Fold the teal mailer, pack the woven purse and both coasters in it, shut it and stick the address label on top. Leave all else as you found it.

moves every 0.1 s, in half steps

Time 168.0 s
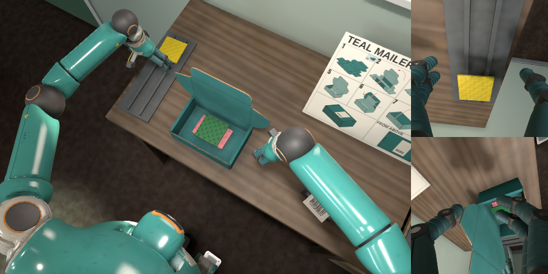C572 R529707305496597526417511446045t500469645i512531646m488530647e564638223 L435737394506599509411501545114t500566646i512435647m488435647e383681333

hold
hold
B501500500
B510500500
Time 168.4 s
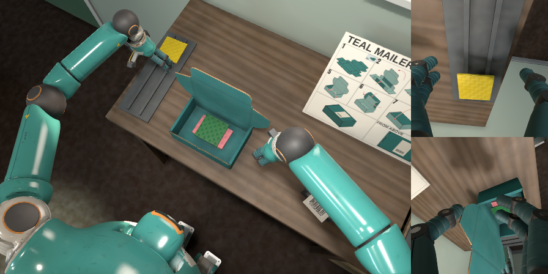C572 R529706305496597526417511446045t500469645i512531646m488530647e564638223 L435737395506599510411501545114t500566646i512435647m488435647e383681333

B525500500
L504504506500500500500 B538501500
B545501501
B542500501
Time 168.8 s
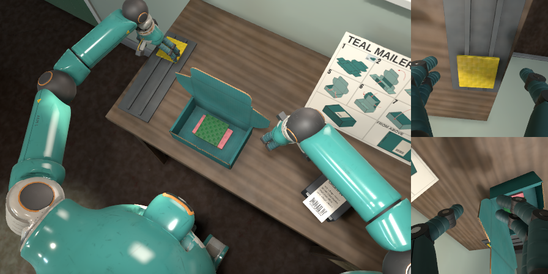C572 R535706315496596526417511446045t500469645i512531646m488530647e572638236 L441737405506599511411501545114t500566646i512435647m488435647e390681345

B530500500
B512500500
hold
hold
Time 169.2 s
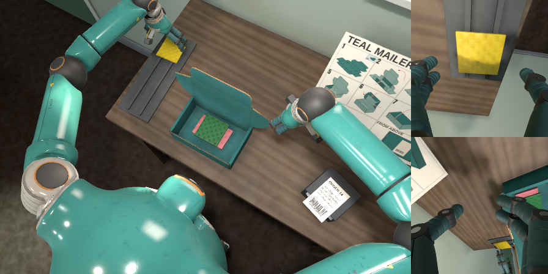C572 R541706324495597526417510446045t500469645i512531646m488530647e576638243 L447737414506599510411501545114t500566646i512435647m488435647e394681352

hold
hold
hold
hold
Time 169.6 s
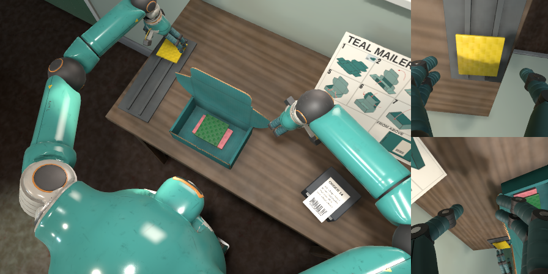C572 R541707324495597526417510446045t500469645i512531646m488530647e576638243 L447737414506599510411501545114t500566646i512435647m488435647e394681352

hold
L504526506504500498500t500495500i500504500m500504500
L509552514506500498500
L507556512i500504500
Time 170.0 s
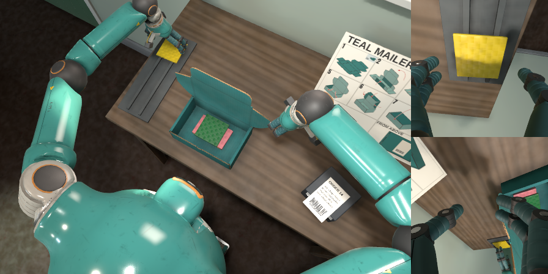C572 R540707324496597526417511446045t500469645i512531646m488530647e576638243 L447743415507599513411500545107t500562646i512438647m488438647e395683351

R500500500 L506544508504500498500i500501500m500499500
L502538504t500495501i500503501m500503501
L500532500t500496500i500505500m500505500
L500522500t500490500i500511500m500510500
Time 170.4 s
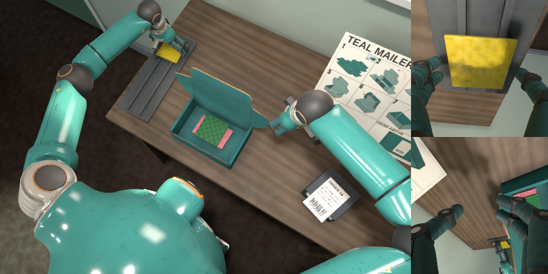C572 R540706324496597526417511446045t500469645i512531646m488530647e576638243 L448751416507599514411500545100t500558646i512441647m488441648e397687350

L500510500i500510499m500509499
L500502500t500493499i500509499m500510499
Lt500495500i500505500m500503500
Lt500504500i500501500m500499500
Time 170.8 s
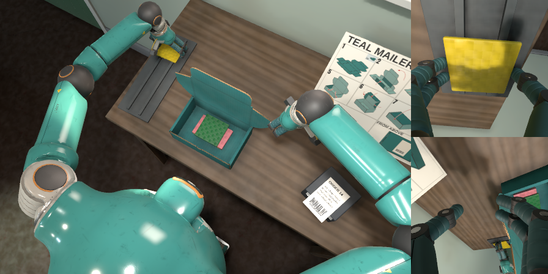C572 R540707324496597526417511446045t500469645i512531646m488530647e576638243 L448752416507599514411500545085t500552645i512450646m488450647e397687350

Lt500500501i500503501m500502501
Lt500496501i500506500m500506500
Lt500494501i500507500m500506500
Lt500491500i500510500m500509500
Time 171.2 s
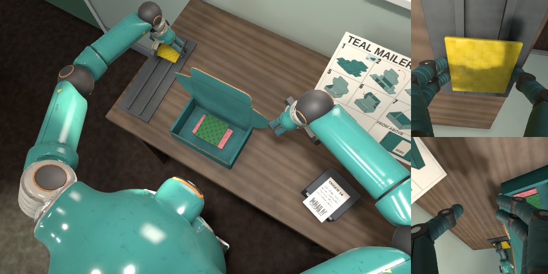C572 R541707324496597526417511446045t500469645i512531646m488530647e576638243 L448752416507599514411500545085t500553646i512452647m488451647e397687350

Lt500490500
hold
hold
L500476496
L502450492
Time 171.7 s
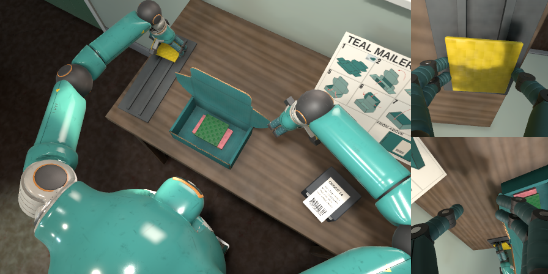C572 R540707324496597526417511446045t500469645i512531646m488530647e576638243 L448749416507599514411500545084t500553646i512453647m488452647e396687350

L503426486
L503424480
L503448486
hold
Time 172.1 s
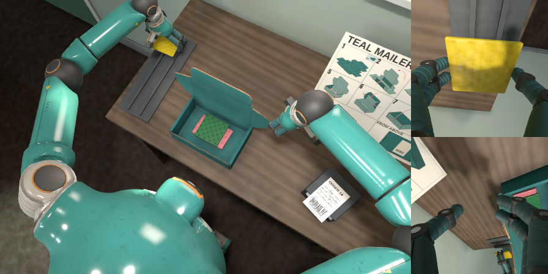C572 R540706324496597526417511446045t500469645i512531646m488530647e576638243 L449736413507599515411500545084t500553646i512453647m488452647e392681351

hold
hold
L500498500 B499501500
B492505501
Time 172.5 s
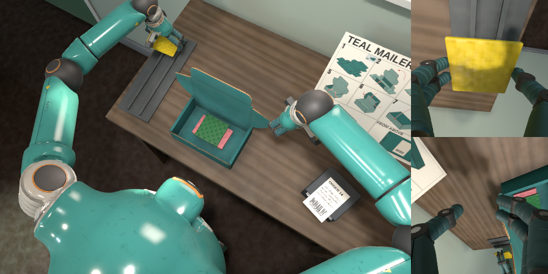C572 R540707324495597526417511446045t500469645i512531646m488530647e576638243 L449736413507599514411500545084t500553646i512453647m488452647e392681351

B480512502
B467520503
B458525504
B455527505
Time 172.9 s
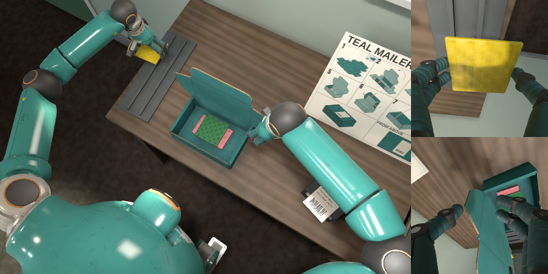C572 R523706316495597526417511445045t500469645i512531646m488530647e562638237 L431736405507599514410500544084t500553646i512453647m488452647e378681344

B458525505
B467520504
B481512502
hold
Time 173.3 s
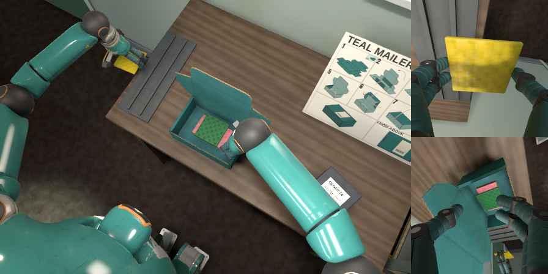C572 R509706310495596526418511444045t500469645i512531646m488530647e547638230 L415736397508599515410500543084t500553646i512453647m488452647e361681335

hold
hold
hold
hold
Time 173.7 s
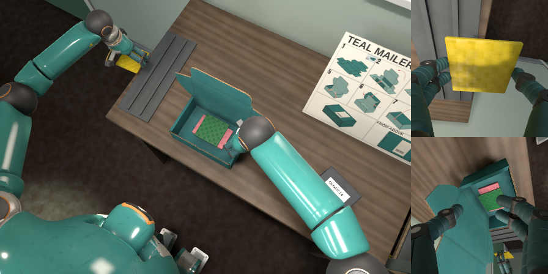C572 R511707311495597526418510444045t500469645i512531646m488530647e548638230 L418736398507599514410500543084t500553646i512453647m488452647e362681336

hold
hold
hold
hold
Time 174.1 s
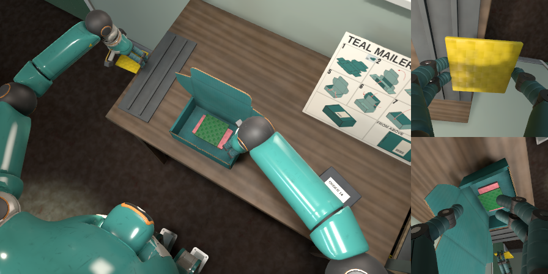C572 R511707311495597526418511444045t500469645i512531646m488530647e547638230 L417736398507599514410500543084t500553646i512453647m488452647e362681335

hold
L508482460500502500500
L519466421
L526464411500502500500
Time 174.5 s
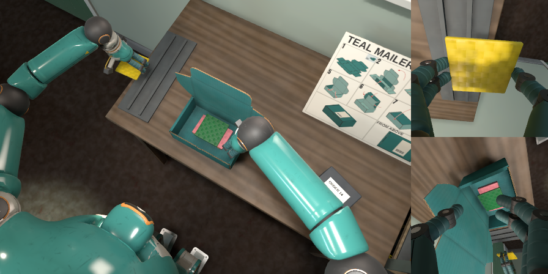C572 R510707311495597526418511444045t500469645i512531646m488530647e547638230 L419732390507599515410500544084t500553646i512453647m488452647e357681335

L536474413498504500500
L555486420498504500500
L569494427498504500500
L575498429
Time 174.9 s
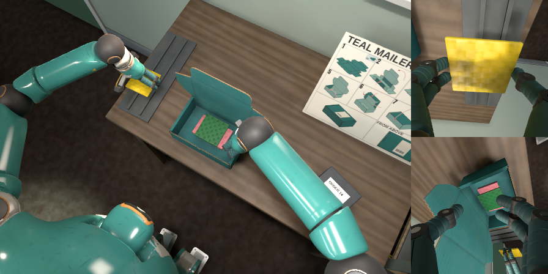C572 R510707311495597526418511444045t500469645i512531646m488530647e547638230 L433729370508599514412500547084t500553646i512453647m488452647e358682335

L575500431500504500500
L575500431
L577500431498504500500
L581506437498504500500
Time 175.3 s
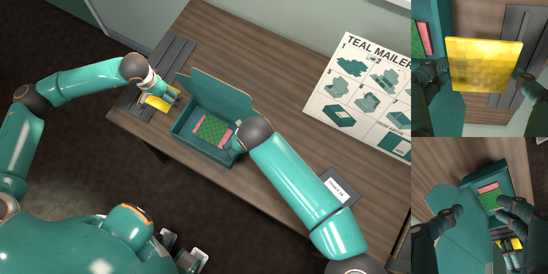C572 R510707311495597526418511444045t500469645i512531646m488530647e547638230 L450729355508599514413500549084t500553646i512453647m488452647e371684336

L582510441500504500500
L584514445500504500500
L586514448
L586516450500504500500
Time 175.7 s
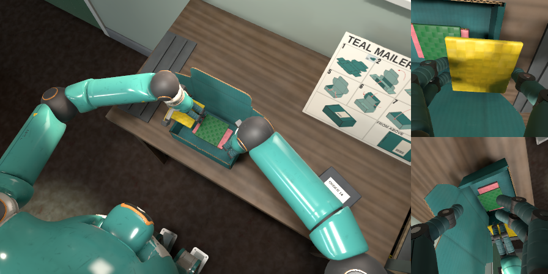C572 R510707311495597526418511444045t500469645i512531646m488530647e547638230 L469732344508599513414500552084t500553646i512453647m488452647e389687333

L584524451
L574540461500504500500
L561554469
L541558480500502498500
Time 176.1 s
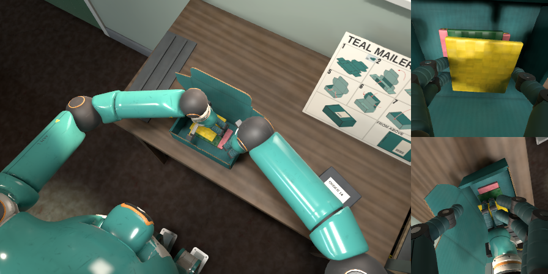C572 R510707311495597526418511444045t500469645i512531646m488530647e547638230 L484742336508599513416500554084t500553646i512453647m488452647e404689328

L522552491500502498500
L508536498
L502520500
hold
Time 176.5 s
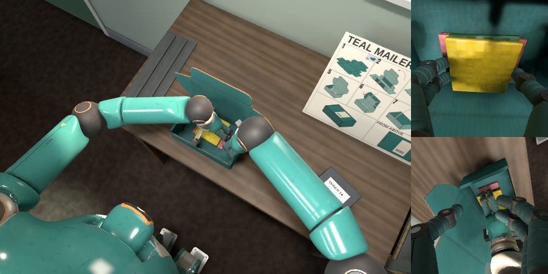C572 R510706311495597526418511444045t500469645i512531646m488530647e547638230 L486749335509599513416500554084t500553646i512453647m488452647e407693325

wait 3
Lt500492500i500507500m500506500
Lt500497500i500502500m500502500
Lt500501500i500499500m500499500
Lt500502500i500498500m500498500
Lt500503500i500497500m500497500
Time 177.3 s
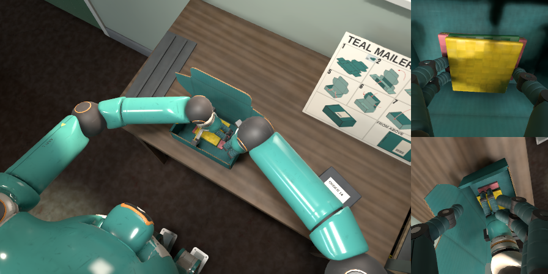C572 R510707311495597526418511444045t500469645i512531646m488530647e547638230 L486749335509599513416500554088t500555646i512451647m488451647e407693325

Lt500504500i500496500m500495500
Lt500507500i500490500m500491500
Lt500504500i500491500m500492500
hold
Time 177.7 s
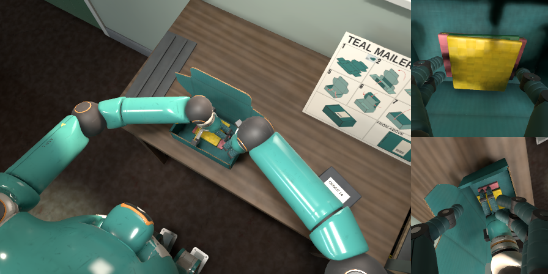C572 R510707311495597526418511444045t500469645i512531646m488530647e547638230 L486748335509599513416500554102t500561646i512442647m488442647e407693325

hold
hold
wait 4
L500490500
L498478500
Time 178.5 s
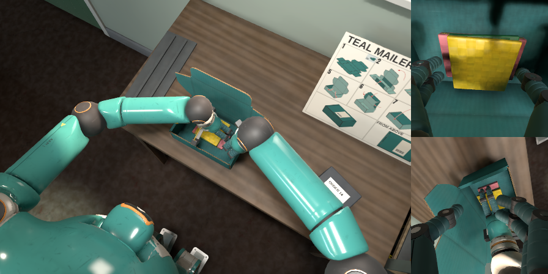C572 R510707311495597526418511444045t500469645i512531646m488530647e547638230 L486748335509599513416500554103t500561646i512441647m488441647e407693325

L490456500
R504498500 L480436497500502500500
R516492505498494502500 L468422501502510502500
R530484511494486504500 L460422504502522504500t500495500i500504500m500503500
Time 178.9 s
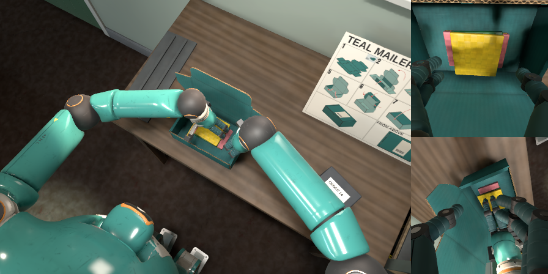C572 R512706311494597525419510442045t500469645i512531646m488530647e548638230 L482735335509599514418500557103t500561646i512441647m488441647e403687329

R549474518490478506500 L458426510502536506500t500487500i500512500m500510500
R561468527490472506500 L457432516504546508500m500511500
R556478542492466506500 L459436522504550506500i500512500m500510500
R542492556494462504500 L463438528502552502500t500496500i500512500m500511500
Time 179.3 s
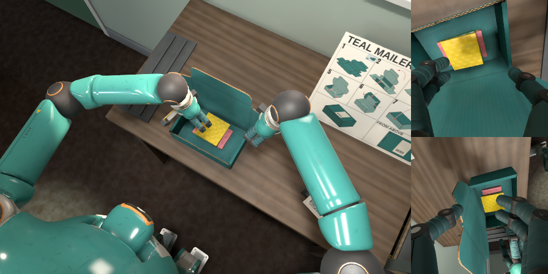C572 R523700317485598515432501427045t500469645i512531646m488530647e546641235 L473719338509599513440495580080t500549646i512453647m488452647e395678334

R524504557498468500500 L468444539500552498500t500496500i500512500m500511500
R512508549500476498500 L476446549498552496500t500494500i500512500m500511500
R505506528500486498500e479502531 L480448553496552494500t500492500i500505500m500511500
L482450551496552494500t500492500i500505500m500505500
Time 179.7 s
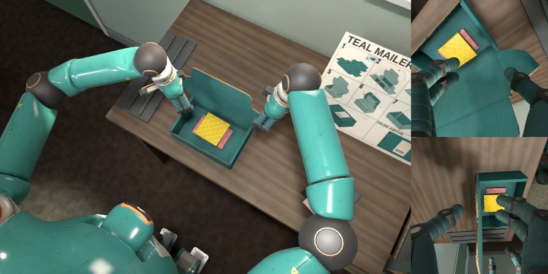C572 R526701327482598510447499415045t500469645i512531646m488530647e540644246 L467707348516598507476497597061t500543646i512466647m488465647e387671337

R502498500 L484454551496552494500t500489500i500504500m500505500
L488464552498554494500t500498499i500504499m500503499
L496484550498554496500t500498500i500502500
L502500548500552498500t500498500i500501500
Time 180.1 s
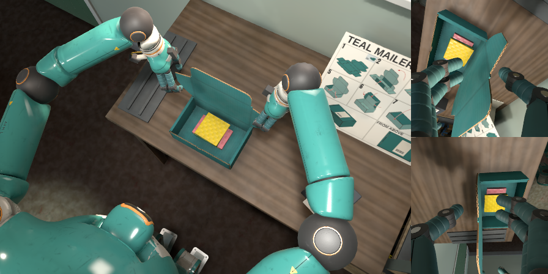C572 R526701327482598511447500415045t500469645i512531646m488530647e540644246 L464700358521598498511500599050t500536646i512469646m488469647e385666338

L504510546502554500500t500493499i500503499m500503499
L504510542502550500500t500499500i500501500m500501500
L503506524502530500500t500496499i500503500m500503500
Lt500500501i500498501m500499501
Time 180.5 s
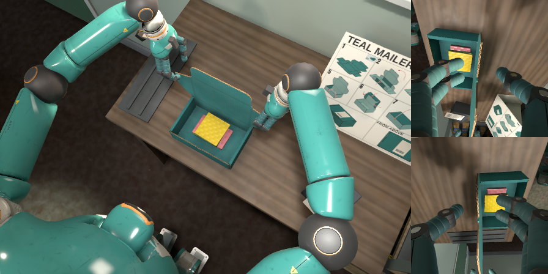C572 R526701327482598511447500415045t500469645i512531646m488530647e540644246 L465701367519598490547500588044t500532645i512471646m488471646e392664337

L500500500
L500500502500500500500t500501500i500498500
Lm500499500
L500500500
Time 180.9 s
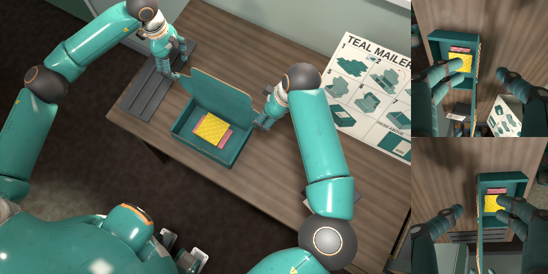C572 R526701327482598511447500415045t500469645i512531646m488530647e540644246 L465701367518598490547500588045t500532646i512470647m488470647e392664337

R500502502t500504500i500496500m500496500 L500502498t500496500i500504500m500505500
R498514502m500495500 L500514498500502500500t500495500i500505500
R496528504t500505500i500496500m500495500 L500528498500506500500i500505500m500505500
R498534504t500505500i500496500m500495500 L502534498t500495500i500505500m500504500
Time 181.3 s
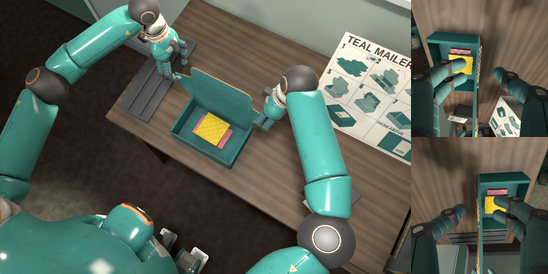C572 R526705327482598511447500415036t500473645i512527646m488525647e540646247 L465705367518598489550500587036t500527645i512474647m488475647e391666337

R498534504t500501500i500499500m500499500 L502534498500504500500t500495499i500504499m500505499
R498534502t500505499i500496500m500495499 L500534498t500498500i500502500m500501500
R498532500t500501500i500498500m500499500 L500532498t500494499i500505499m500505499
R500526500t500505499i500496499m500496499 L500526500t500500501i500500501m500499500
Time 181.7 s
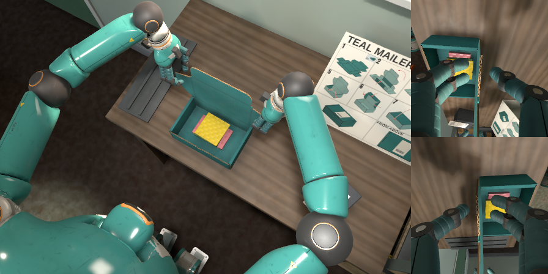C572 R526712328482598511447500415029t500477645i512524646m488522646e540649247 L465712366518598489551500586026t500522645i512479646m488479646e391669337

R500520500t500502501i500498501m500498501 L500520500t500498500i500503500m500503500
R502512500t500503501i500496501m500496501 L500510500t500497501i500504501m500504501
Rt500503501m500496501 L500504500t500496500i500505500
Rt500505500i500495500m500494500 Lt500495500i500505500m500505500
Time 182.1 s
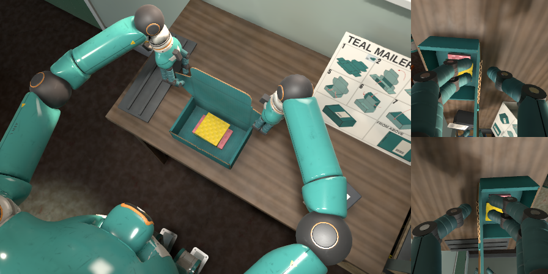C572 R526714328482598511447500415021t500481646i512520647m488518647e540651247 L465714366518598489551500586020t500519645i512482647m488482647e391671337

Rt500505500i500494500m500494500 Lt500495500i500505500m500506500
Rt500505500i500494500m500494500 Lt500495500i500505500m500506500
Rt500505500i500494500m500494500 Lt500495500i500505500m500506500
Rt500505500i500494500m500494500 Lt500495500i500505500m500506500
